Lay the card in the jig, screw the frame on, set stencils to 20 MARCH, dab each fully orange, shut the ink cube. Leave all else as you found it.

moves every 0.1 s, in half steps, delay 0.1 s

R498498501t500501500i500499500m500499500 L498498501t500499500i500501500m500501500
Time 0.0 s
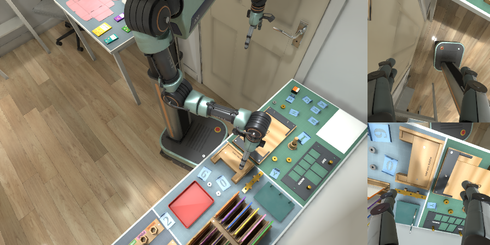C560 R541736345500600500548500587126t500425646i512574647m488574647e472678384 L562711489500600500451500413126t500575645i512426647m488426647e521647557

R482480498t500509500i500491500m500491500 Lt500491500i500509500m500509500
R457452492t500512500i500488500m500488500 Lt500488500i500512500m500512500
R441436489t500511500i500489500m500489500 L496498499t500489500i500511500m500511500
R437432490t500508499i500490499m500490499 Lt500492500i500511500m500511500
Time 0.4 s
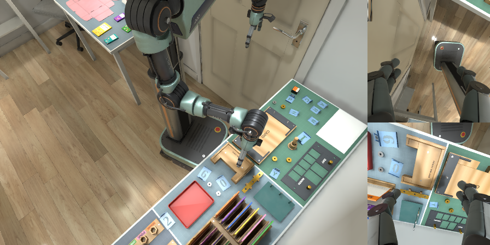C560 R534728344500600500548500587109t500436646i512562647m488562647e465678381 L562711490500600500451500413109t500564646i512437647m488437647e521647557

R446442491t500507500i500489500m500489500 Lt500493500i500511500m500511500
R459456493t500506500i500489500m500489500 Lt500494500i500511500m500511500
R473472495t500506500i500488500m500488500 Lt500494500i500511500m500511500
R489488498t500507500i500489500m500489500 Lt500494500i500511500m500511500
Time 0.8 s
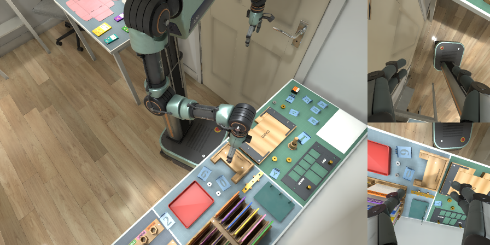C560 R525718342500600500548500587088t500444646i512549647m488549647e456677376 L562711489500600500451500413089t500556646i512450647m488450647e521647557

Rt500508500i500489500m500489500 Lt500493500i500511500m500511500
Rt500508500i500488500m500488500 Lt500492500i500511500m500511500
Rt500509500i500488500m500488500 Lt500491500i500512500m500512500
Rt500509500i500489500m500489500 Lt500491500i500512500m500512500
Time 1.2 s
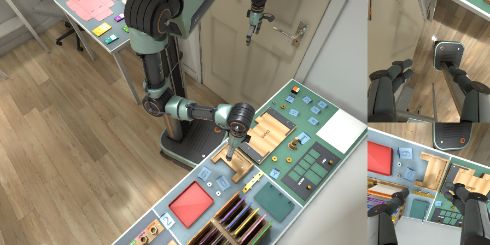C560 R525718342500600500548500587065t500453646i512536647m488536647e455677375 L562711489500600500451500413067t500547646i512463647m488463647e521647557

Rt500509500i500495500m500495500 Lt500491500i500512500m500512500
R497498499t500511500i500496500m500496500 L496498499t500491500i500513500m500513500
Rt500511500 Lt500489500i500506500m500506500
Rt500509498i500490498m500490498 Lt500488500i500506500m500506500
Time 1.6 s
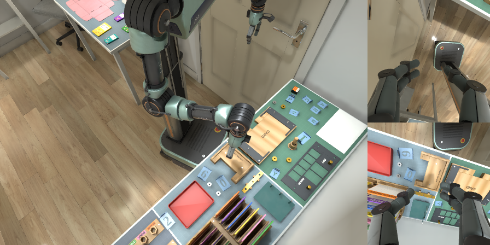C560 R525718342500600500548500587047t500466646i512530647m488530647e455677375 L561711489500600500451500413042t500536646i512477647m488477647e520647557

Rt500503500i500499500m500499500 L498498501t500487500
Rt500502500i500501500m500501500 Lt500498499i500503499m500503499
L498498501t500489496i500510497m500510497
Lt500495500i500501500m500501500 B500500499
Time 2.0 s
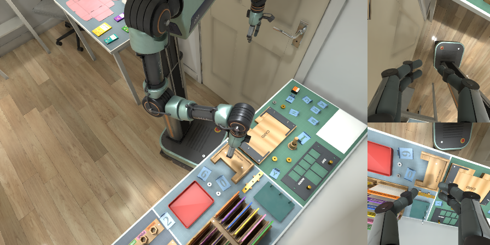C560 R525718342500600500548500587040t500470645i512528647m488528647e455677375 L561711489500600500451500413027t500526645i512481646m488481646e521647557

Lt500490498i500506499m500506499 B498499492
Lt500485495i500510497m500510497 B496497481
Lt500501501i500497501m500497501 B493494468
B491492456
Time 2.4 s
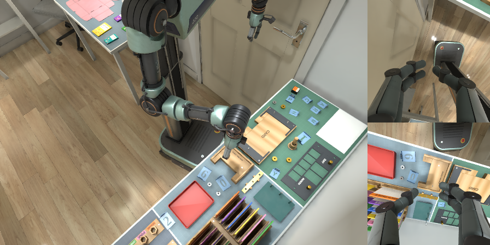C560 R518718339499600500553500585041t500470645i512528647m488528647e449677376 L562711485500600500447500415007t500513642i512489644m488489644e525647554

B489491445
B487490435
B485488429
Li500499500m500499500 B484488426
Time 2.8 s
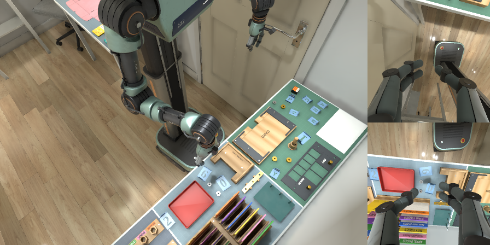C560 R489718332500600500568500573041t500470645i512528647m488528647e429677381 L560711467500600500432500427023t500521646i512481647m488481647e536647543

R496498501 B484488425
B484488427
B485488427
B486490435
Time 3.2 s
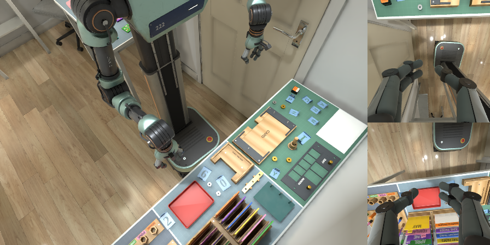C560 R454718332500600500582500557041t500470645i512528647m488528647e406677392 L552710447500600500418500443024t500521646i512480647m488480647e547647526

B488491441
B490492451
B493494463
B495496476
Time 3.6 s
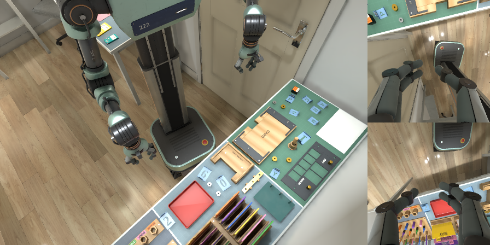C560 R431718336500600500590500543041t500470645i512528647m488528647e393677403 L546710435500600500410500457024t500521646i512480647m488480647e552647514

B498498488
hold
hold
hold
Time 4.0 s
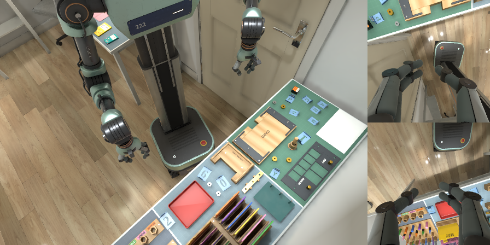C560 R428718336500600500591500542041t500470645i512528647m488528647e391677404 L545710433500600500409500459024t500521646i512480647m488480647e552647512

hold
hold
hold
R498506501e500506500 L498506501e500506500
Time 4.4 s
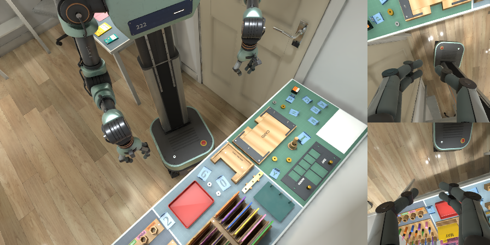C560 R428718336500600500591500542041t500470645i512528647m488528647e391677404 L545710433500600500409500459024t500521646i512480647m488480647e552647512

R498520501e500520500 L498520501e500520500
R501534502e500536500 L498534501e498536501
R499546503e501542502 L498546501e490550501
R498550501e501542504 L498550501e484554501
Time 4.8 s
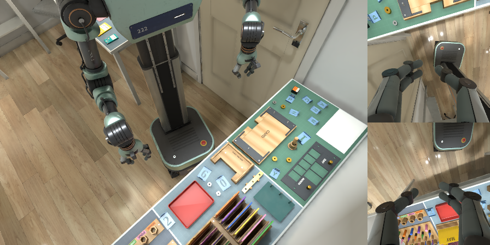C560 R428725336500600500591500542041t500470645i512528647m488528647e392684404 L545718433500600500409500459024t500521646i512480647m488480647e551654512

R498550501e501542502 L499548503e487550500
R498540501e500540500 L498540501e500542500
R499538503e500542500 L500538500e502540499
R499536503e500540500 L500538500e502540499
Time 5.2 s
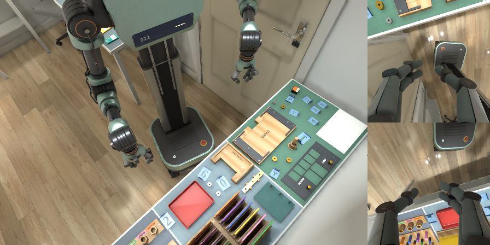C560 R428735336500600500591500542041t500470645i512528647m488528647e392693405 L545728433500600500409500459024t500521646i512480647m488480647e550664512

R499534503e499540498 L499534503e508536499
R498524501e499538496 L499522503e523522498
Le518510498
L498500501
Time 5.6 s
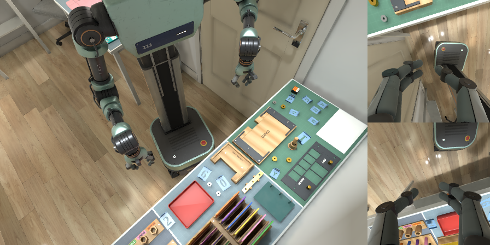C560 R428740336500600500591500542041t500470645i512528647m488528647e391700404 L545733433500600500409500459024t500521646i512480647m488480647e553669512

hold
hold
hold
L534500476
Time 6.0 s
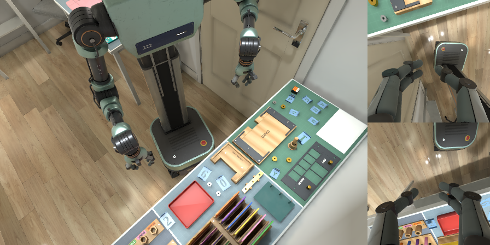C560 R428740336500600500591500542041t500470645i512528647m488528647e391700404 L545733433500600500409500459024t500521646i512480647m488480647e552669512

L570500450500502500500
L592500436
L593500434500502500500
L596498430
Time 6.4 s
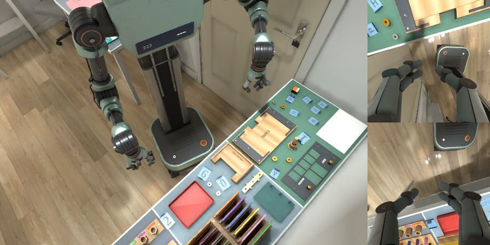C560 R428740336500600500591500542041t500470645i512528647m488528647e391700404 L563733421500600501408500460024t500521646i512480647m488480647e561672500

L595496431499504498500
L593496434
L595498433499502498500
L588500437499502498500
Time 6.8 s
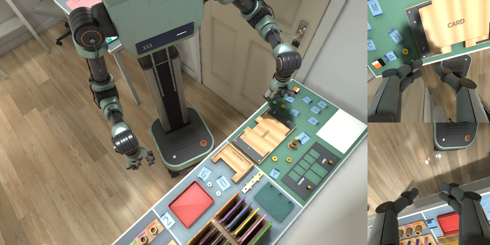C560 R428740336500600500591500542041t500470645i512528647m488528647e391700404 L584733406499600501408500461024t500521646i512480647m488480647e563681482

L578500443499502498500
L561498456499502498500
L544496468499502498500
L523498486
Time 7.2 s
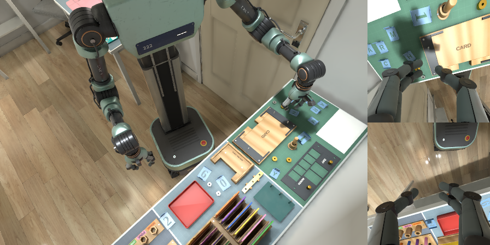C560 R428740336500600500591500542041t500470645i512528647m488528647e391700404 L598733395499600501407500463024t500521646i512480647m488480647e564683466

L506498498
L499498503
hold
hold
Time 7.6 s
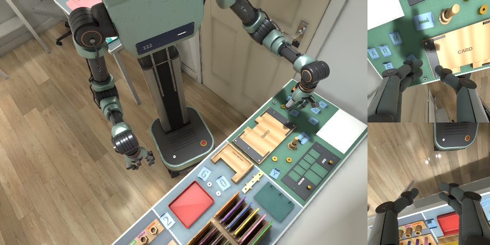C560 R428740336500600500591500542041t500470645i512528647m488528647e391700404 L599733395500600500407500463024t500521646i512480647m488480647e564683466

hold
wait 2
L525506491490526489500
L551516482482554479500
L564522478479570471500
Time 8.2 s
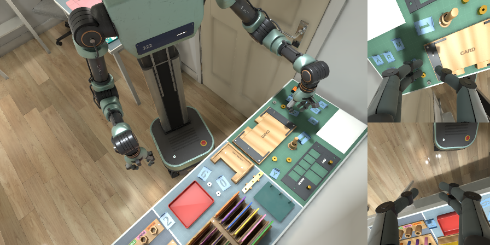C560 R428740336500600500591500542041t500470645i512528647m488528647e391700404 L604735392507600493402506482024t500521646i512480647m488480647e565682467

L567524474481574464500
L571526473484576459500
L570524476487574456500
L566522477491568455500
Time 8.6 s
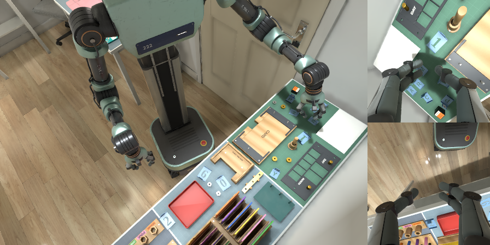C560 R428740336500600500591500542041t500470645i512528647m488528647e391700404 L620741386525593473412533533024t500521646i512480647m488480647e565682470

L560520479492560454500
L547516482495546461500
L535514486498536469500
L520506491500520481500
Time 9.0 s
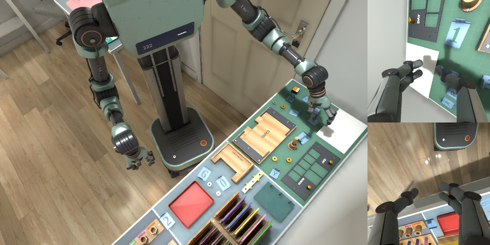C560 R428740336500600500591500542041t500470645i512528647m488528647e391700404 L632745382537583458442556559024t500521646i512480647m488480647e564683470

L506500498499506492500
hold
hold
hold
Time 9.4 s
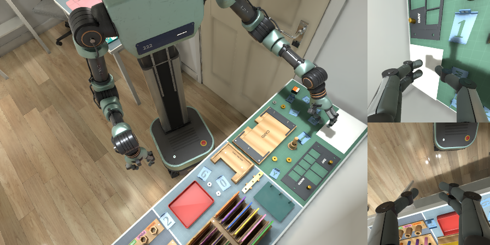C560 R428740336500600500591500542041t500470645i512528647m488528647e391700404 L633745381539582457445558561024t500521646i512480647m488480647e563683470

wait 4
L517504519
L538512536
L550518546
L547518543
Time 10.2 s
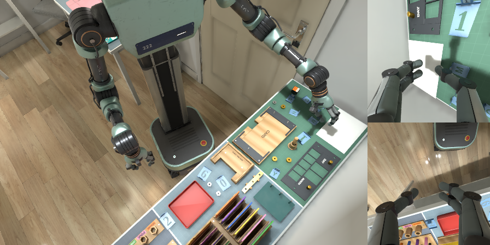C560 R428740336500600500591500542041t500470645i512528647m488528647e391700404 L638747386539582457445558561024t500521646i512480647m488480647e566681471

L539526533
L527532518
L513538508
L504534501502500499500
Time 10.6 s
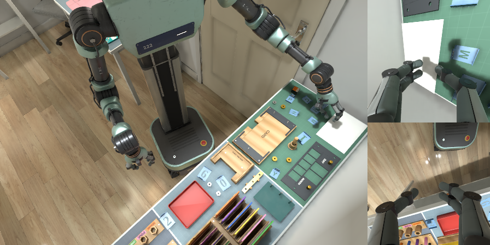C560 R428740336500600500591500542041t500470645i512528647m488528647e391700404 L646754392538582457445558560024t500521646i512480647m488480647e567680467

L499528498
L499520498
L506510494
L512502485
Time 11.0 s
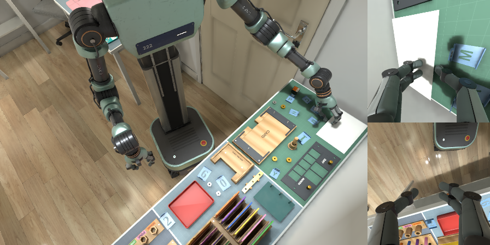C560 R428740336500600500591500542041t500470645i512528647m488528647e391700404 L647760391538582458445557561024t500521646i512480647m488480647e566681461

L517496481
L517496481
L516494480
L512490481
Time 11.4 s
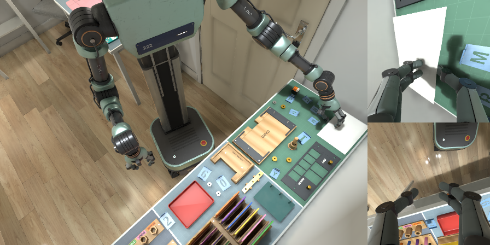C560 R428740336500600500591500542041t500470645i512528647m488528647e391700404 L651760387538582458445557561024t500521646i512480647m488480647e568679452

L512484485497500499500
L511480488497500497500
L510476492493500492500
L505476496490500491500
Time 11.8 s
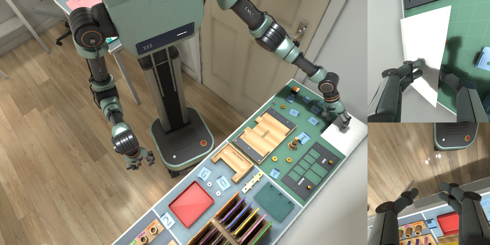C560 R428740336500600500591500542041t500470645i512528647m488528647e391700404 L654757383540580456446559560024t500521646i512480647m488480647e569678450

L500484500492500494500
hold
hold
L497496499499500498500
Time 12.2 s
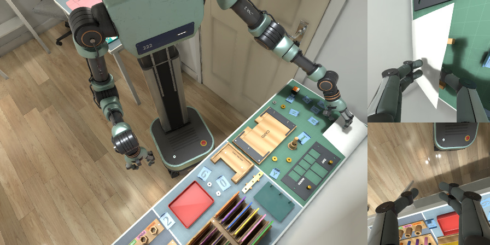C560 R428740336500600500591500542041t500470645i512528647m488528647e391700404 L654755383542577452448564557024t500521646i512480647m488480647e569678452

hold
hold
hold
hold
Lt500495500i500506500m500506500
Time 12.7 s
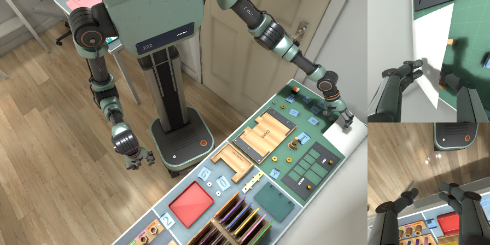C560 R428740336500600500591500542041t500470645i512528647m488528647e391700404 L654755383543577452449564557024t500521646i512480647m488480647e569679453

hold
Lt500495500
Lt500495500i500506500m500506500
Lt500495500i500506500m500506500
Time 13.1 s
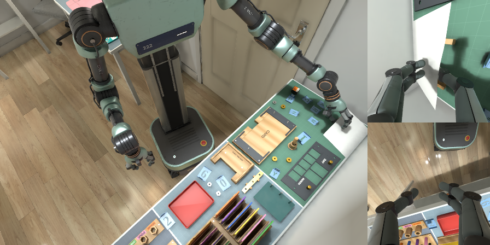C560 R428740336500600500591500542041t500470645i512528647m488528647e391700404 L654755383543577452449564557012t500515646i512486647m488486647e569679453

Lt500495500i500506500m500506500
Lt500495500i500506500m500506500
Lt500495500i500506500m500506500
Lt500495500
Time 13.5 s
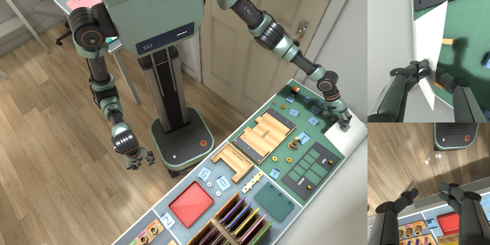C560 R428740336500600500591500542041t500470645i512528647m488528647e391700404 L654755383543577452449564557000t500510646i512493647m488493647e569679453

L498494501t500498499i500502499m500502499
L498490501t500495497i500504497m500504497
L497488503t500492495i500506496m500506496
L497490503
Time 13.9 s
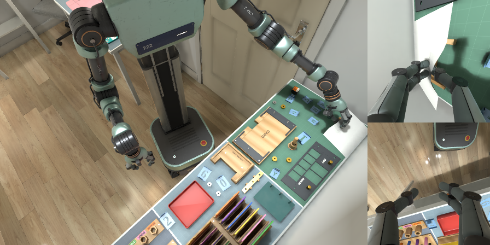C560 R428740336500600500591500542041t500470645i512528647m488528647e391700404 L654754383543577452449564557000t500508645i512494646m488494646e569679454

L498490501i500506498m500506498
L498490501t500493497i500506498m500506498
L498490501
hold
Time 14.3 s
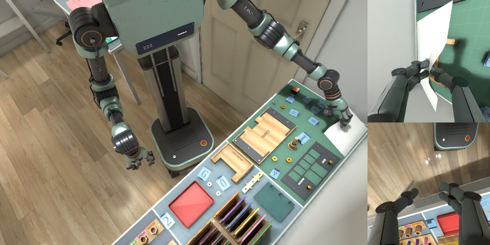C560 R428740336500600500591500542041t500470645i512528647m488528647e391700404 L654752383543577452449564557000t500508645i512495646m488495646e569679455

L499494503
hold
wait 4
L498496501
hold
